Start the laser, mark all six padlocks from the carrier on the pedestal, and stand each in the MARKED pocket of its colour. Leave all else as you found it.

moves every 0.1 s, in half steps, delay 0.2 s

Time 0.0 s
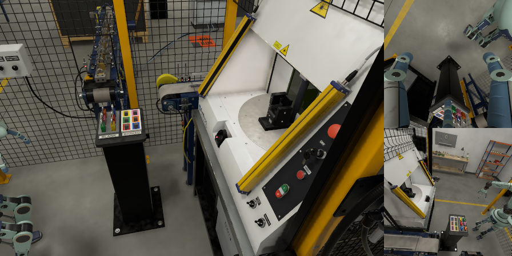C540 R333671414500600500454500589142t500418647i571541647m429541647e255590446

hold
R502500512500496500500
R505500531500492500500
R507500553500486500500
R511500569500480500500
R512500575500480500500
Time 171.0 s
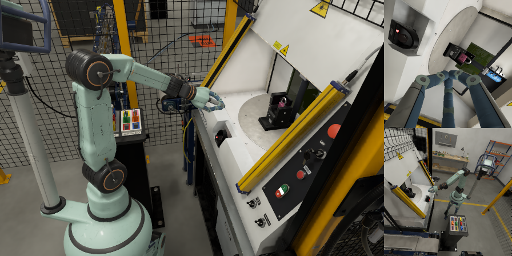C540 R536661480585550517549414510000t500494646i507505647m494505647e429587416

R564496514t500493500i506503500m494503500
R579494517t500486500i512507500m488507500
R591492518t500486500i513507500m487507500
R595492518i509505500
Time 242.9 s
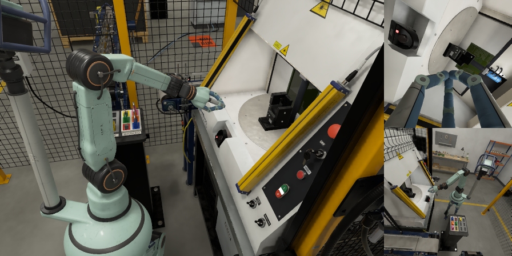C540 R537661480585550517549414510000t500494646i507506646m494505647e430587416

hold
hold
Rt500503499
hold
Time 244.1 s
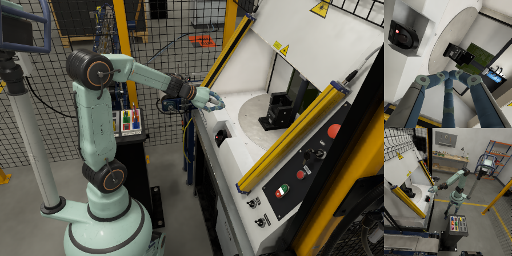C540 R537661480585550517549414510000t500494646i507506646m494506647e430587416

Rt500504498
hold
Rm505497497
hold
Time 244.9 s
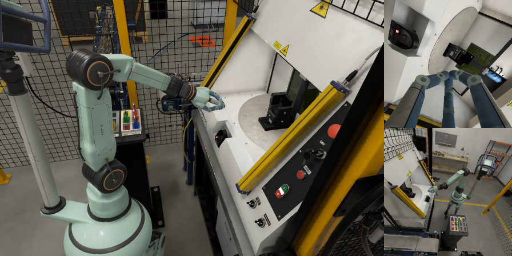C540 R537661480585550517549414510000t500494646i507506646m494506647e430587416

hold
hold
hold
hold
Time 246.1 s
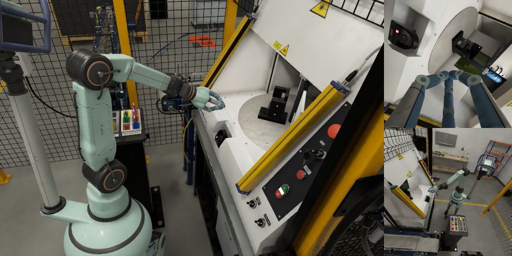C540 R537661480585550517549414510000t500494646i507506646m494506647e430587416

Rt500503498
hold
hold
Rt500503499
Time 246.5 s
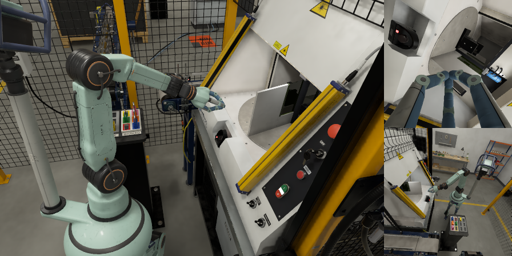C540 R537661480585550517549414510000t500494646i507506646m494506647e430587416

hold
hold
hold
hold
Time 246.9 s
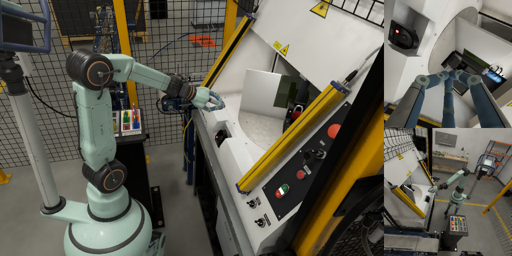C540 R537661480585550517549414510000t500494646i507506646m494506647e430587416

hold
hold
hold
hold
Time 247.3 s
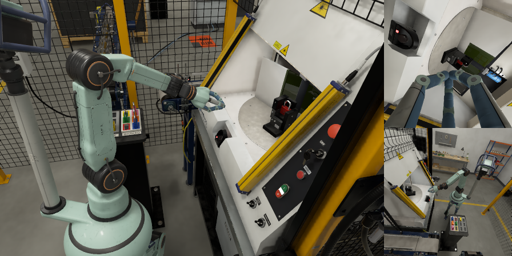C540 R537661480585550517549414510000t500494646i507506646m494506647e430587416

hold
hold
hold
hold
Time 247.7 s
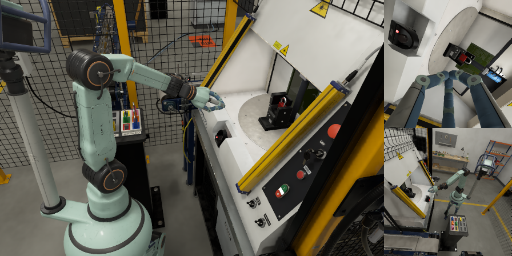C540 R537661480585550517549414510000t500494646i507506646m494506647e430587416

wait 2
R503500501
R520498503t500501499i497500499m502498498
R539496509t500492500i504504500m495502500
R561496513t500484500i510507500m488506500
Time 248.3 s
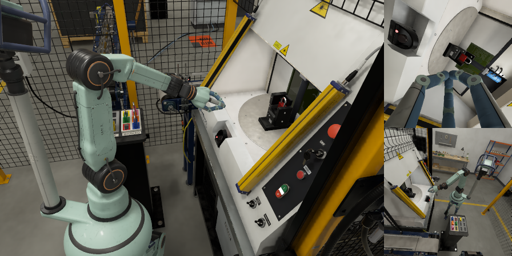C540 R538661480585550517549414510000t500494646i507506646m494506647e431587417

R579494517t500484501i512508501m487507501
R591492518i509505501
R594492520501500497500t500496500m495503500
R599490520i502500500m498500500
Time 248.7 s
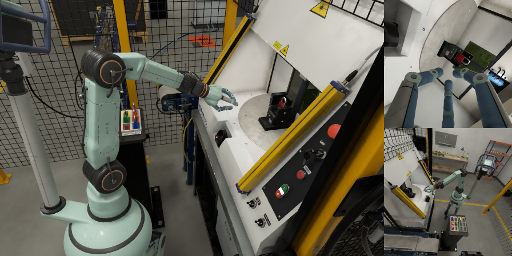C540 R554660484584551517550414510028t500478647i517513647m482512647e440590425

R602490521i501499500
R597490521t500501500m500499500
R600490522
R600490522i500499499
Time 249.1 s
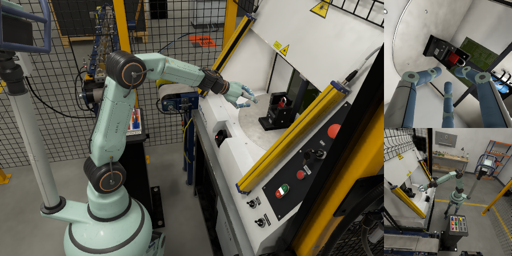C540 R576658488585551517550414510030t500477646i519513647m480512647e455596433

R599490520
R593492519i500499500
R582498518i500499500
R568502514
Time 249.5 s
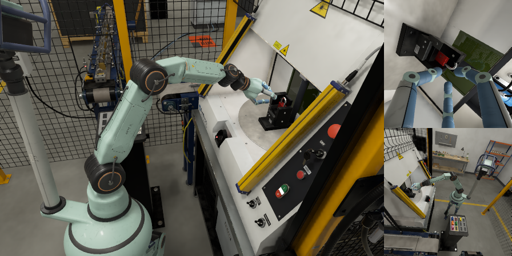C540 R597656493584551517550414510029t500478646i519512646m480512647e471607439

R555506510
R543508509
R533506507
R525504505
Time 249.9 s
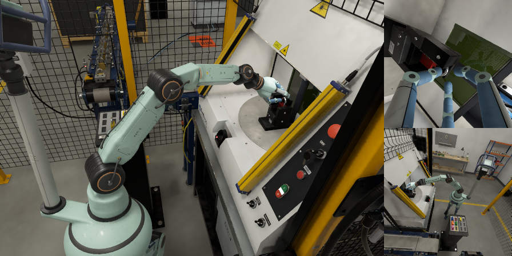C540 R610658495584551517550414510029t500478646i519511647m480512647e482617442

R520504503
R513502502
hold
hold
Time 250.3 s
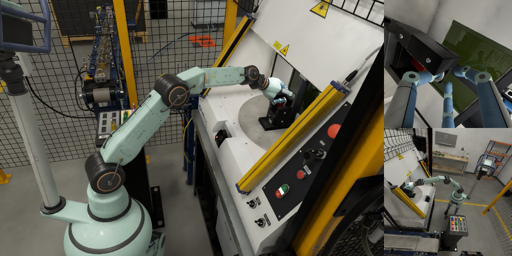C540 R614659496585550517549414510029t500478647i519511647m480512647e486621443

R500498500i495497500m506496500
R500496500t500502499i498499499m503498498
R500494500t500506498i494496497m507496496
R498492501i495497497
R498488501t500507498i494497498m506497498
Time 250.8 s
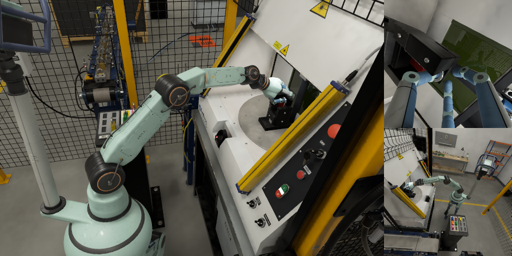C540 R614658496585550517549414510022t500478646i516509645m485509645e486621443

R498486501t500507498i495497498m505497499
R499486498t500507497i495497498m505497498
R499486498t500507498i495497498m505497498
R496486500t500507497i495497497m505497497
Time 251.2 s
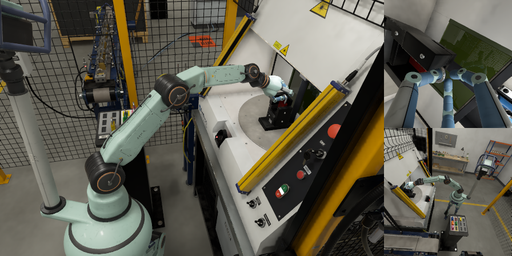C540 R614655496585550517549414510009t500484645i509505643m491505643e485620443

R493490499t500506498i495497498m505497498
Rt500506497i494497497m506497497
R497498499t500506498i493497497m507497497
Rt500507497i492497496m508496496
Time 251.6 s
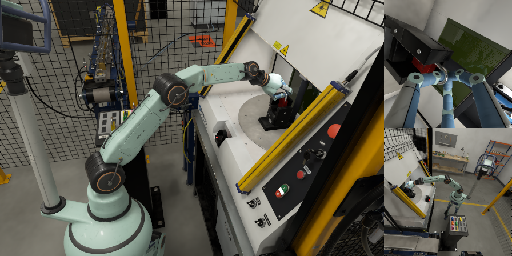C540 R613653496585550517549413510000t500489643i506503642m494503641e484619442

Rt500507497i491496495m509496495
Rt500502500i497500500m503500500
Rt500495504i504504505m496504505
Rt500507499
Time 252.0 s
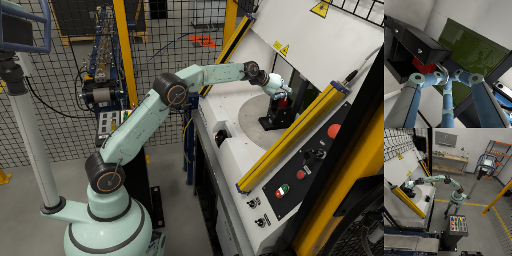C540 R613653496585550517549413510000t500490643i506502642m494502642e484619442

Rt500507499
Rt500508499m498501501
Rt500507499
Rt500508498
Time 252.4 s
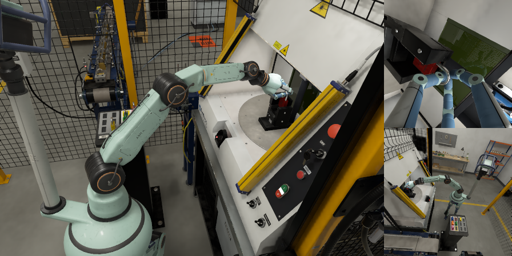C540 R613653496585550517549413510003t500494645i510506647m491506646e484619442

Rt500508497
hold
hold
Rt500505497
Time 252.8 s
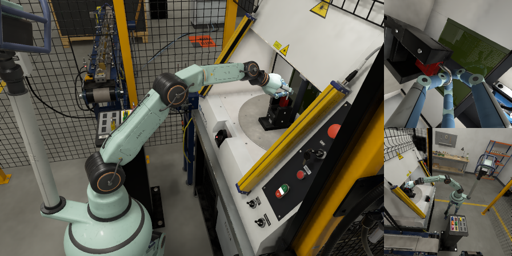C540 R613653496585550517549414510002t500498645i510507647m490507647e484619442

hold
hold
hold
R495498498
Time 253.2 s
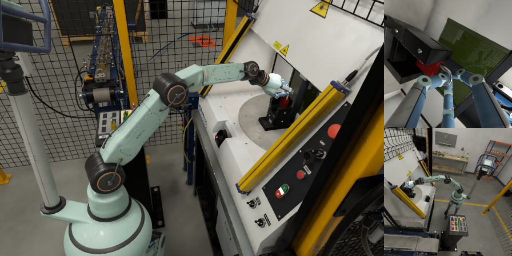C540 R613653496585550517549413510002t500498645i510507647m489507647e484619442

R487498498
R472498494
R457500491
R437496488
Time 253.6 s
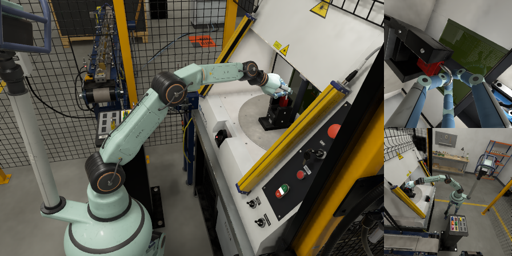C540 R610653495585550517549413510002t500498645i510507647m489507647e481616442

R423496486
R410498489500500504500
R401500491499500507500
R400500494497500508500
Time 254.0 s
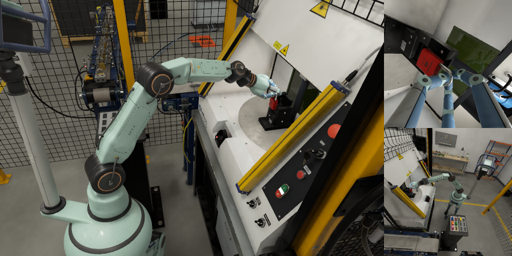C540 R594653493585550518549414510002t500498645i510507647m489507647e468604438

R398500500497500511500
R398500504497502515500
R396500509496502518500
R398502513496500518500
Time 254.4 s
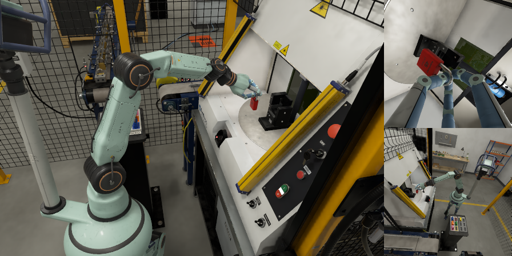C540 R571653492581556517555417511002t500498645i510507647m489507647e453595432

R399504515496500518500
R397504516495500521500
R397502516495500521500
R396502517495500521500
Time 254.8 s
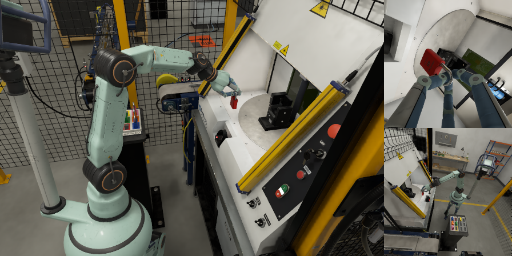C540 R549654495573566515565425513002t500498645i510507647m489507647e442591428

R396504517493500522500
R397506518492500524500
R399508519492500524500
R399510519491500525500
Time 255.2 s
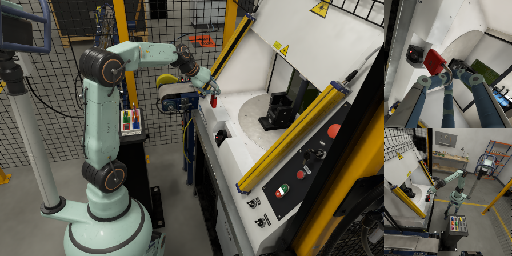C540 R526655498563577512575436516002t500498645i510508647m489507647e435589423

R398512520492502527500
R398514522490502528500
R402516525488500529500
R403518526487500532500
